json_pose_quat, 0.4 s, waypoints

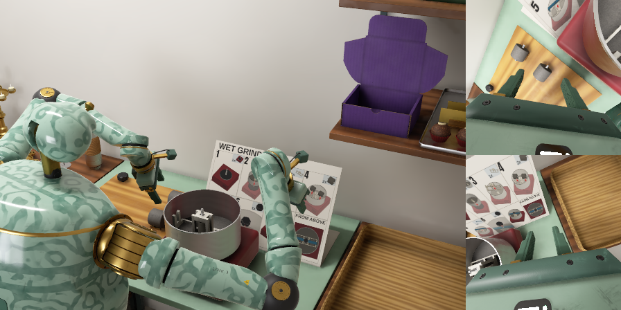R 529 -383 289, 57 -1 -82, -3 -100 -1, 36. L 519 80 183, 42 3 -91, -78 -50 -37, 75. Base. Camera -576 -970 1133, 71 50 -49, 57 -82 -2
{"right": {"position": [0.529, -0.383, 0.289], "rotation": [0.002, 0.954, -0.014, 0.299], "gripper": 0.036}, "left": {"position": [0.519, 0.080, 0.183], "rotation": [0.119, -0.848, 0.484, -0.179], "gripper": 0.075}, "base": [0.000, 0.000, 0.000]}

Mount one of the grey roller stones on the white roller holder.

{"left": {"position": [0.526, 0.118, 0.096], "rotation": [0.144, -0.744, 0.640, -0.130]}}
